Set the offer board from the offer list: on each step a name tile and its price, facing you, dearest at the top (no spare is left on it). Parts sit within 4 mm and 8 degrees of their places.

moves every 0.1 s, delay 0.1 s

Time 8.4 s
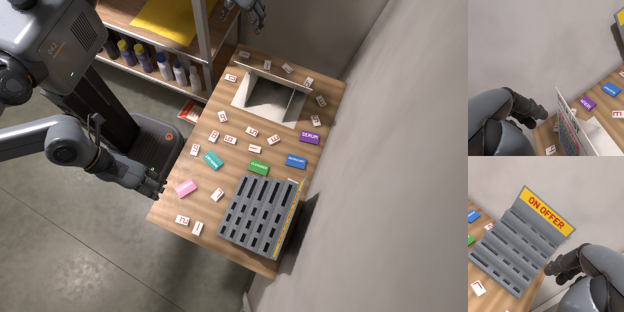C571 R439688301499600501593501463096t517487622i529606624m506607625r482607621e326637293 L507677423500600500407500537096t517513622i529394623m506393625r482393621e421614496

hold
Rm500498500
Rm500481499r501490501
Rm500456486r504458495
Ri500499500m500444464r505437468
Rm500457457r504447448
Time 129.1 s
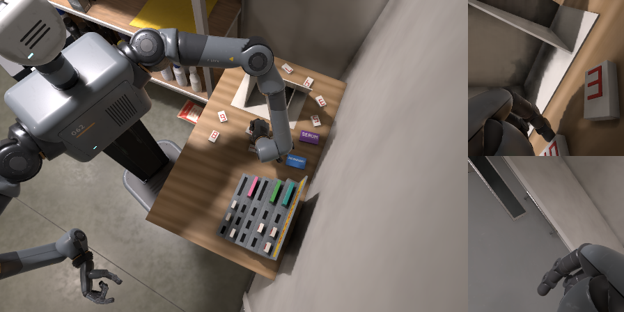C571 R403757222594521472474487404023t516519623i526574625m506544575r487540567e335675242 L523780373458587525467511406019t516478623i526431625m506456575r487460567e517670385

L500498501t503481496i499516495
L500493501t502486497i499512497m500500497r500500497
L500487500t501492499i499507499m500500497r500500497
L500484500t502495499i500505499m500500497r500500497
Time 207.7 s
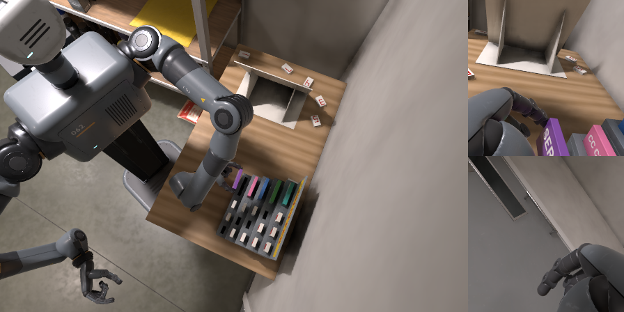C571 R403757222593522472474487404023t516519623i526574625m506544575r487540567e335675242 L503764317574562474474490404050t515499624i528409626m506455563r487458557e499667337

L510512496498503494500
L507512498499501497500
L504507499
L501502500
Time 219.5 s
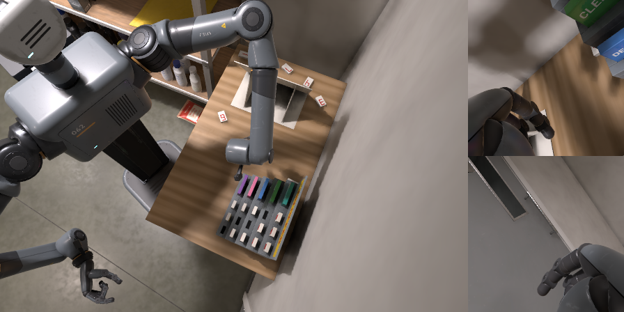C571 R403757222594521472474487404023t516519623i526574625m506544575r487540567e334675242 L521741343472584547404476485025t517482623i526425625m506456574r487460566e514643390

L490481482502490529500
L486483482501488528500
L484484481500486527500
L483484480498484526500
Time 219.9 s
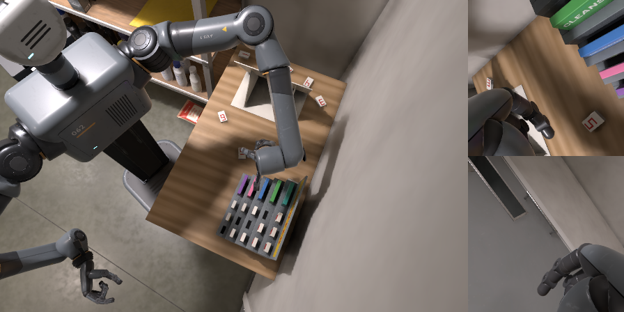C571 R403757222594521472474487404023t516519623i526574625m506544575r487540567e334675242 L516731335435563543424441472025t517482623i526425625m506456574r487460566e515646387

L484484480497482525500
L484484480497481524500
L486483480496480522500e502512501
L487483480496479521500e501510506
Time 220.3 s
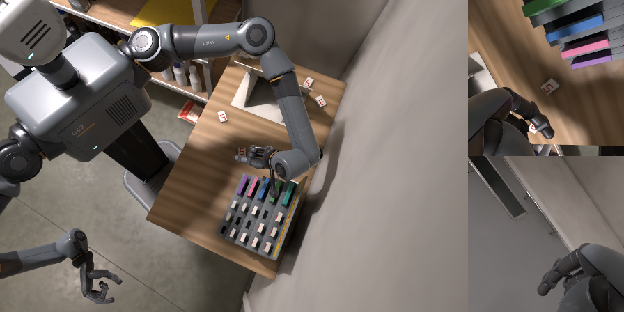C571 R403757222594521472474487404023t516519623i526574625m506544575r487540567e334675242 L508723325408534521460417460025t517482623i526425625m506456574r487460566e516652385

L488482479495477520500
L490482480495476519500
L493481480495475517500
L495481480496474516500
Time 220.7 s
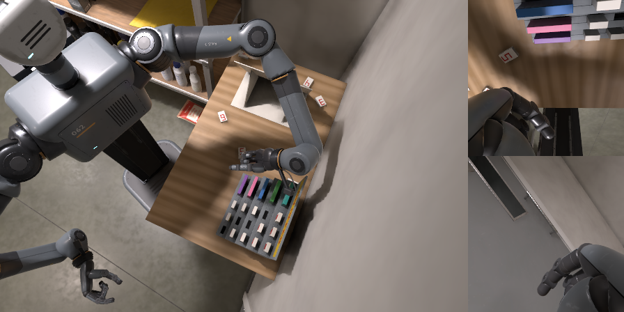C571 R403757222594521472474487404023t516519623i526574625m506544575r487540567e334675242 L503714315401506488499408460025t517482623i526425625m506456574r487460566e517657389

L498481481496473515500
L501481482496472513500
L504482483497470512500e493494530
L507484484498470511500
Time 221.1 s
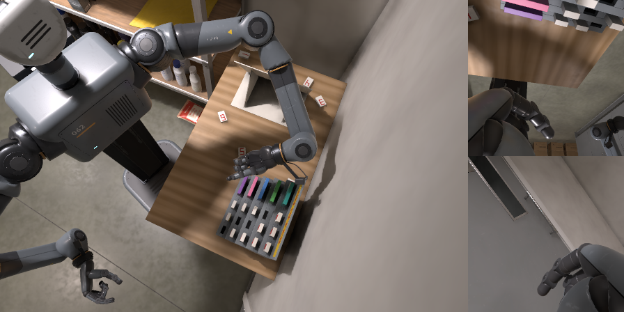C571 R403757222594521472474487404023t516519623i526574625m506544575r487540567e334675242 L502705305414483452532409473025t517482623i526425625m506456574r487460566e516659399

L509486486499470509500
L511488487501469508500
L514490488502469508500
L515492490503469507500
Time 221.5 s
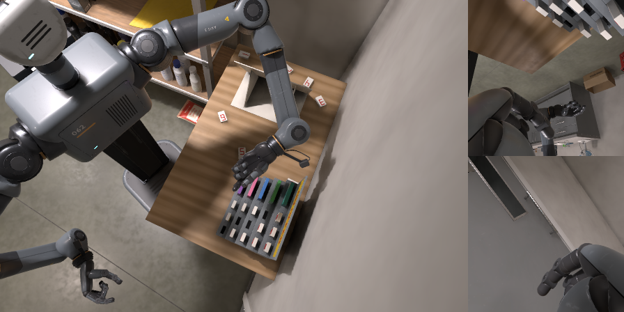C571 R403757222594521472474487404023t516519623i526574625m506544575r487540567e334675242 L508698298445472421552415494025t517482623i526425625m506456574r487460566e512656411

L517496493505469506500
L519500495506469506500
L520503497508470506500
L519506499510471506500
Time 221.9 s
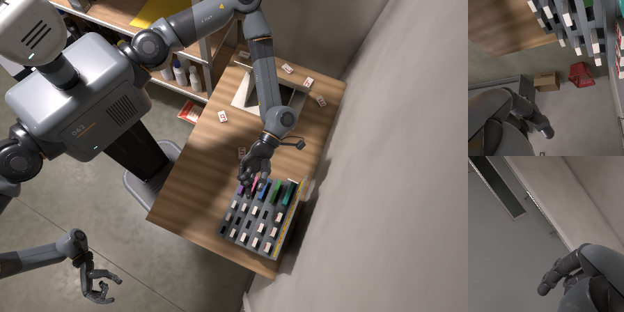C571 R403757222594521472474487404023t516519623i526574625m506544575r487540567e334675242 L518695293488473404558420515025t517482623i526425625m506456574r487460566e507653421

L519509502512471506500
L519512504513472506500
L518516507515473507500
L516519510516474508500e500505502
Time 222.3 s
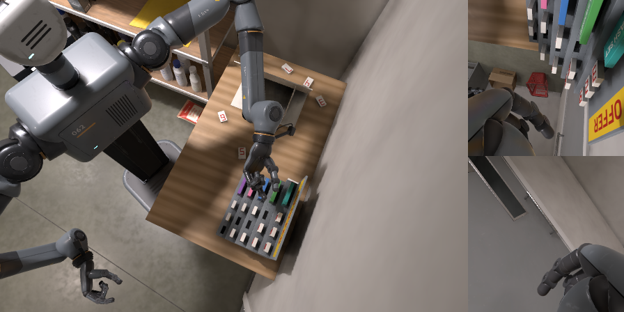C571 R403757222594521472474487404023t516519623i526574625m506544575r487540567e334675242 L528700294531489405556422527025t517482623i526425625m506456574r487460566e504651425

L514523513517476509500
L511526516518478510500
L508527517518479512500
L505530519518481514500
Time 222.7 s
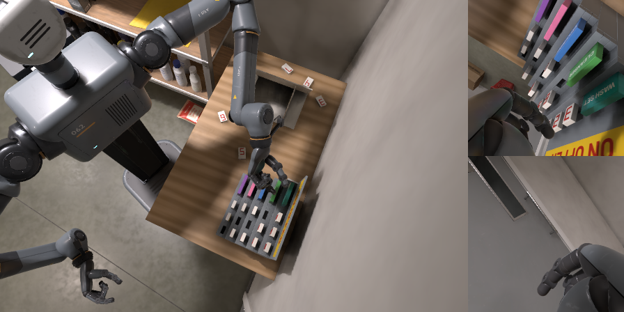C571 R403757222594521472474487404023t516519623i526574625m506544575r487540567e334675242 L536710300561517423556422528025t517482623i526425625m506456574r487460566e504652424

L502532521518484516500
L500531522517486517500
L497532524515487518500
L494533526514489520500
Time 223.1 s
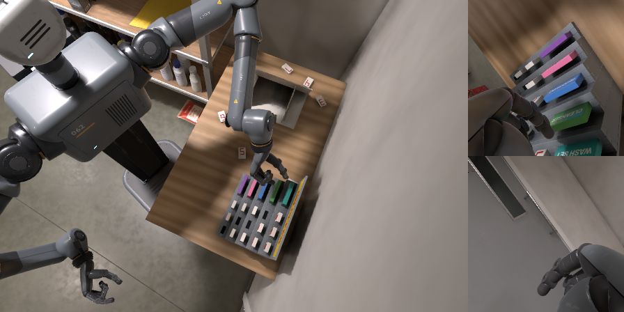C571 R403757222594521472474487404023t516519623i526574625m506544575r487540567e334675242 L537724310570548448567430524025t517482623i526425625m506456574r487460566e507653421

L490533528512491521500
L487533529510493523500
L484533530507496524500
L482533532504498524500
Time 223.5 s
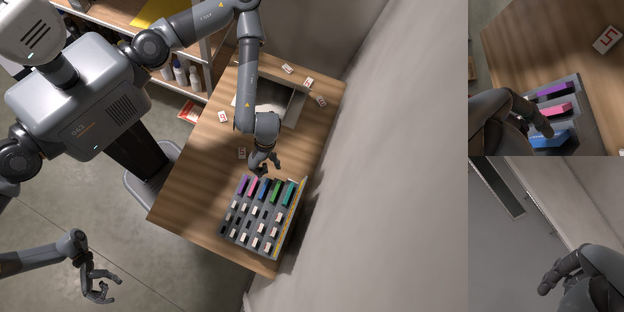C571 R403757222594521472474487404023t516519623i526574625m506544575r487540567e334675242 L533740322556576468583449523025t517482623i526425625m506456574r487460566e508654419

L480533534501499523500
L479531534497501522500
L479529533494502520500
L481527531493503518500
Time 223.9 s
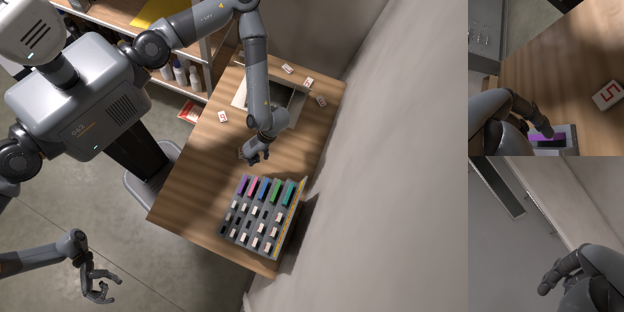C571 R403757222594521472474487404023t516519623i526574625m506544575r487540567e334675242 L523754336528591469595479523025t517482623i526425625m506456574r487460566e507656422

L482525529492503515500
L484523525492503512500
L487520521493503509500
L489518518493502506500
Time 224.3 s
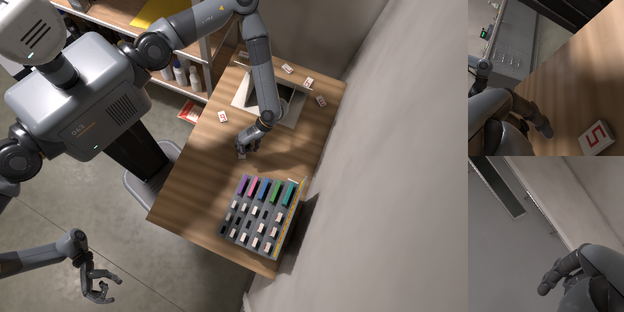C571 R403757222594521472474487404023t516519623i526574625m506544575r487540567e334675242 L515765348506590458598503520025t517482623i526425625m506456574r487460566e505660425

L491516513494502504500
L494513508496502503500
L497507504
L499502501500500500500
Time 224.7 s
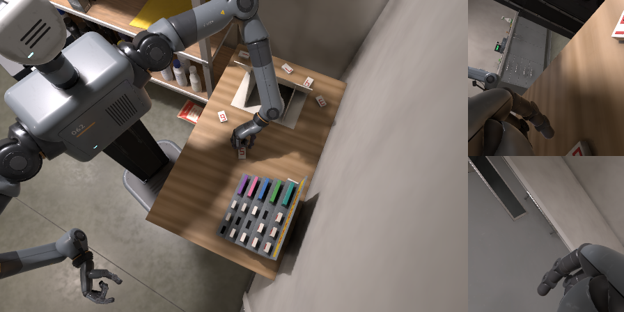C571 R403757222594521472474487404023t516519623i526574625m506544575r487540567e334675242 L511772354498586450598512516025t517482623i526425625m506456574r487460566e505665425

hold
L500500500
L500501500
L501508499501499500500
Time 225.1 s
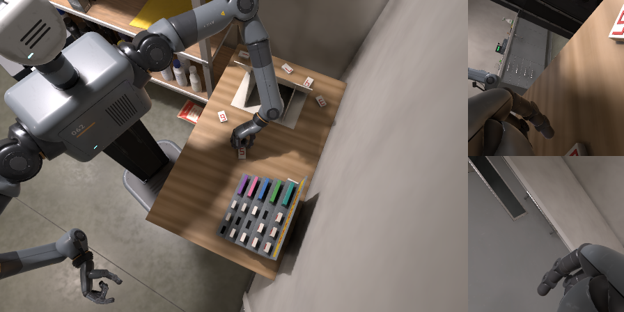C571 R403757222594521472474487404023t516519623i526574625m506544575r487540567e334675242 L510772354498586450598512516025t517482623i526425625m506456574r487460566e505665425

L501515498501498499500e500512499
L501517497500498499500e499516501
L500514497e499516500
L500509497e499512500
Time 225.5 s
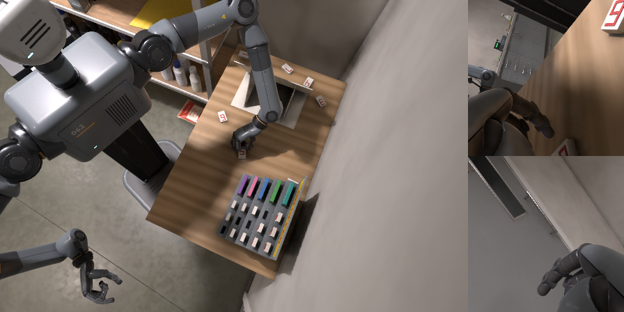C571 R403757222593521472474487404023t516519623i526574625m506544575r487540567e334675242 L511777353499587450598511518025t517482623i526425625m506456574r487460566e505669425

L500505499t500497500i500503500e498507502
L499503500t500492500i499508500e498506502
L499502500t500498500i500504500e499504501
Lt501494500i500505499r500500499e499503501
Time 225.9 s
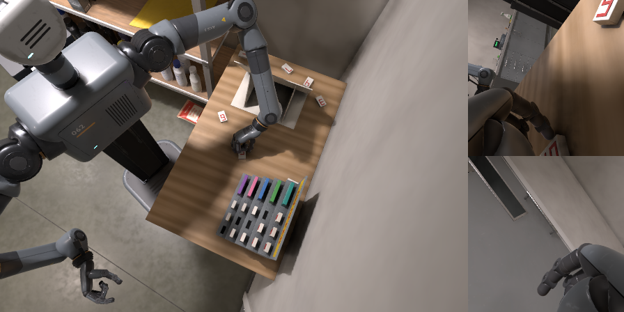C571 R403757222594521472474487404023t516519623i526574625m506544575r487540567e335675242 L511780353500587450598511519021t517480623i526428625m506456574r487460566e505673426

L500500500t501488498i499510497m500500497r500500497
L500497500t502482496i499517495
L500493500t501486497i499512497m500500497r500500497
L500487500t501493499i499507499m500500497r500500497
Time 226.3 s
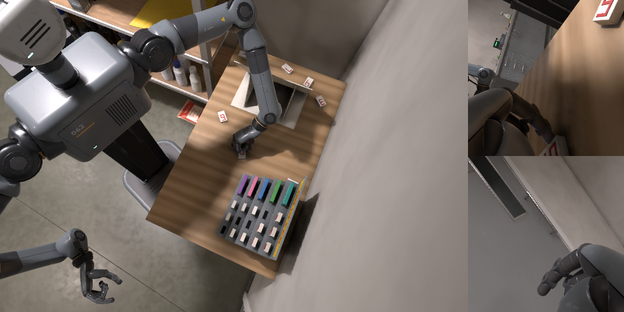C571 R403757222594521472474487404023t516519623i526574625m506544575r487540567e334675242 L511780353500587450598511519013t516474623i525433624m506456572r487460564e504674426

L500484500t502495499i500505499m500500497
L500489500m500500497r500500497
Lm500500497r500500497
Lt502493499i500507499m500500497
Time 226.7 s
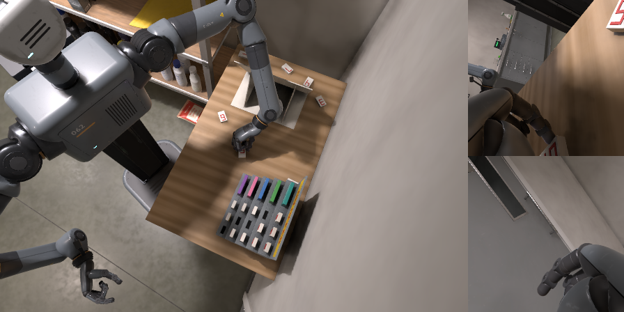C571 R403757222594521472474487404023t516519623i526574625m506544575r487540567e335675242 L511775353500587450598511519013t516474623i525433624m506456569r487460561e504670427

Lm500500497r500499498
L500498500501500500500
L498491498503503496500i499508498m500499498r500499498
L497484496506507492500
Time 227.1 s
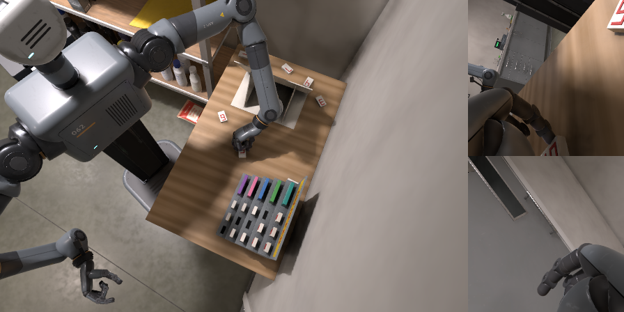C571 R403757222594521472474487404023t516519623i526574625m506544575r487540567e335675242 L511775353500587451598511519013t517474623i525433625m506456565r487459558e504670427

L495478491509510489500
L494475485512511487500m500500499r500499499
L493474477515513485500t501491498
L492474470517514483500t501489498i499510497r500499500
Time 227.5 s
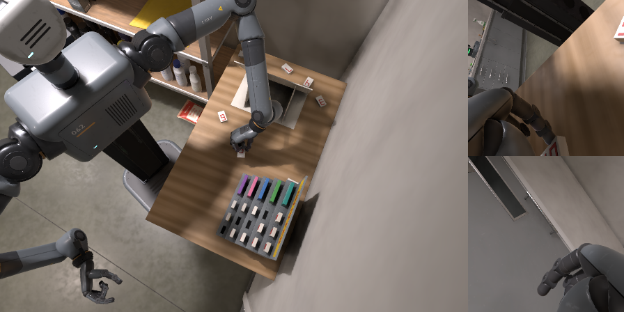C571 R403757222594521472474487404023t516519623i526574625m506544575r487540567e335675242 L509766349507592462600495506014t517474623i525433625m506455564r487458557e504663427

L491477466518515483500t501488497i499512496
L490480463519515482500t502486497i499514496
L488483462519515482500t503484496i499515495
L486486461519515482500t504483495i499516494
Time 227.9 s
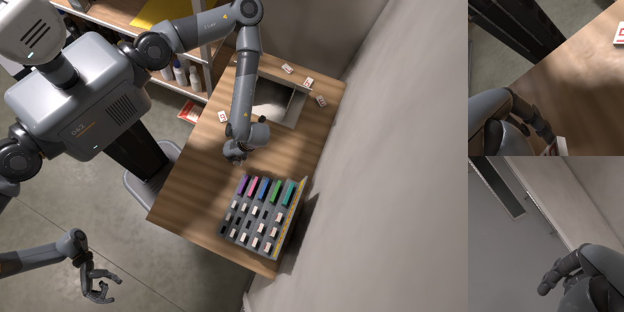C571 R403757222593521472474487404023t516519623i526574625m506544575r487540567e334675242 L506757336525595483594472479013t515474623i525434624m506455563r486457556e511667416

L483489460519515483500
L481492459520516483500
L480495459520516484500
L479498458519516485500e487504412
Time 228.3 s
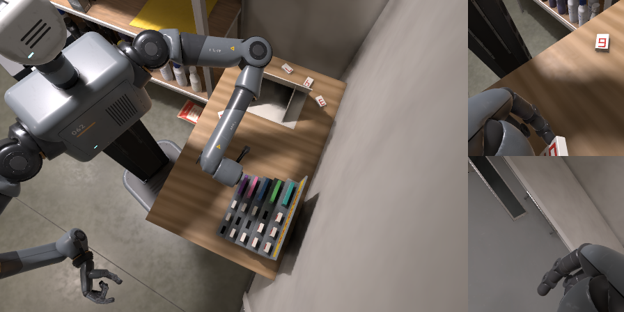C571 R403757222593522472474487404023t516519623i526574625m506544575r487540567e334675242 L500751320547588501576460450012t515473623i525434624m506455563r486457556e516678386

L478500458519516486500e478488411
L479501458519516486500e466480412
L480504458518517486500e453482417
L481507458517518487500e441487425
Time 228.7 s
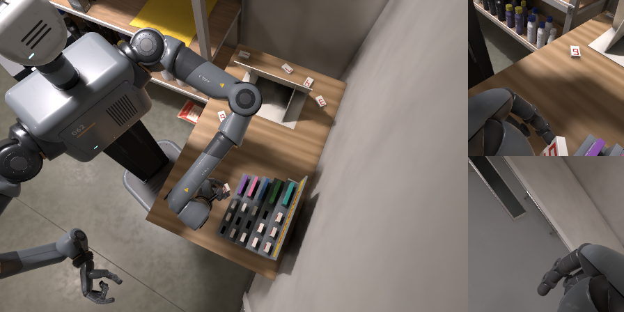C571 R403757222593522472474487404023t516519623i526574625m506544575r487540567e334675242 L492750302567574511552464423012t515473623i525434624m506455563r486457556e507675348

L483509460515520488500e438499441
L486511461513523490500e442512459
L492514468510524492500e457521478
L497517475507524494500e473526491
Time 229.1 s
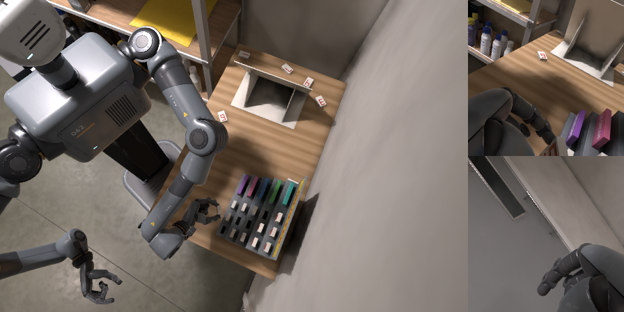C571 R403757222593521472474487404023t516519623i526574625m506544575r487540567e334675242 L486753284581558505522478405012t515473623i525434624m506455563r486457556e481674323

L502519483503523496500e490522501
L505520489501521498500e501517506
L507520493499517499500e505512506
L508520496499513500500e505508505
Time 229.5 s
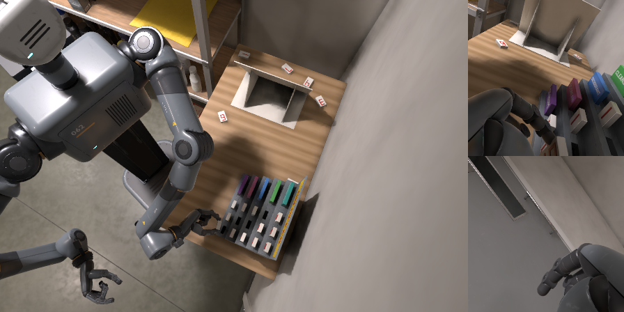C571 R403757222594521472474487404023t516519623i526574625m506544575r487540567e335675242 L486760274584552482488484402012t515473623i525434624m506455563r486457556e474683321

L508518498499509501500t505483496
L506515499499505501500e503509505
L503508500t505486497i499514496e502508504
L501503501t504491498i499508498
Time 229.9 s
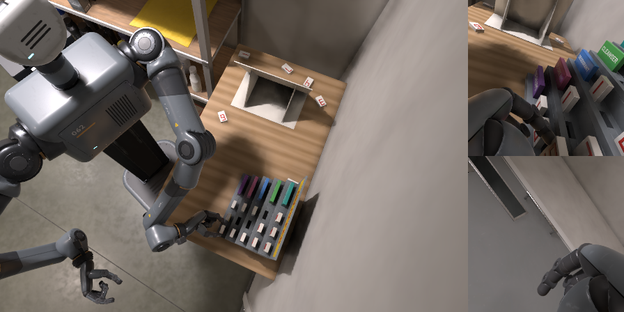C571 R403757222594521472474487404023t516519623i526574625m506544575r487540567e334675242 L490767272581551470475483405013t516474623i525434624m506455563r486457556e475687323

L500500500500501500500t503493499i499507499
hold
L500500501
L500502502501501499500
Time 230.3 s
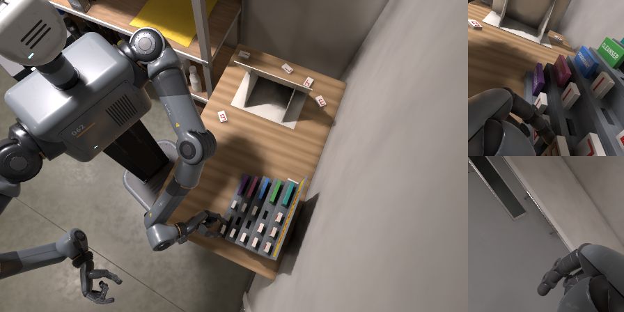C571 R403757222594521472474487404023t516519623i526574625m506544575r487540567e334675242 L490768272580551469474483405014t518474624i525433625m506455563r486457556e475688323

L499503503501503499500
L498506503
L499507501e498510503
L500507500e498513504
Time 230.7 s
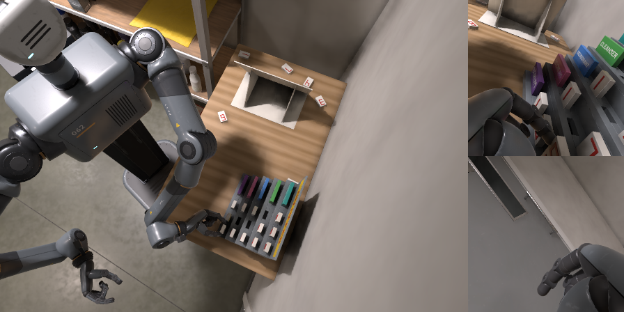C571 R403757222594521472474487404023t516519623i526574625m506544575r487540567e334675242 L489769273580551467471484406014t518475624i525433625m506455563r486457556e475688323

L500505500e499510504
L500505500e499509503
L500504500500500499500e498508503
L500503501e499506502
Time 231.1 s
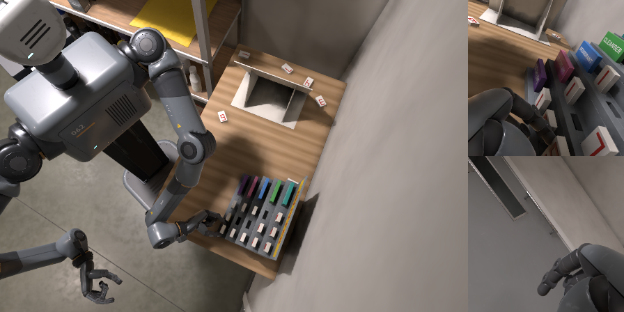C571 R403757222594521472474487404023t516519623i526574625m506544575r487540567e335675242 L489772273580551468472484405014t518475624i525433625m506455563r486457556e475693325

hold
hold
L500500500
Lt500492498
L500502500
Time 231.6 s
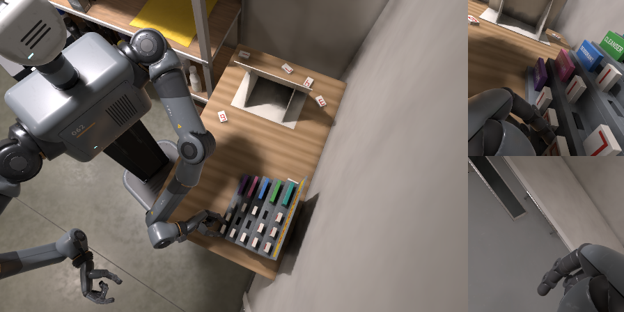C571 R403757222594521472474487404023t516519623i526574625m506544575r487540567e334675242 L490773273580550468472484405014t518475624i525433625m506455563r486457556e474694326

L500504500e499507504
L500505500e499510505
L500504501t501494499i499506498e499508505
L499501499t501498500i500502500e499506503
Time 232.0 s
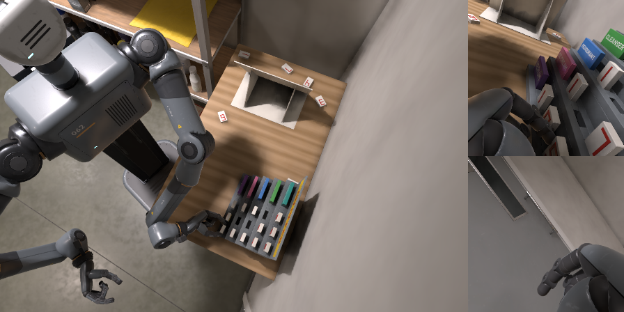C571 R403757222594521472474487404023t516519623i526574625m506544575r487540567e334675242 L489774273580550468472484405013t516474623i525433625m506455563r486457556e474697327

Lt500501500i500499500e500505503
L500499499t500501500i500499500
L499497499t500502500i500499500
L495493501t500503500i500498500
